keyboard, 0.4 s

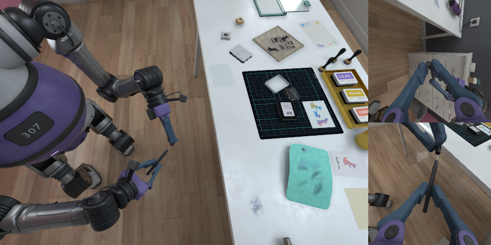R -98 615 127, 48 60 64, 76 9 -65, 7. L -39 575 210, 34 59 -73, 28 -81 -52, 10. Camera 706, 0 91 42, 100 0 0

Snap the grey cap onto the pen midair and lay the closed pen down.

R> d8 r2 w8 i1 x7 L> x10
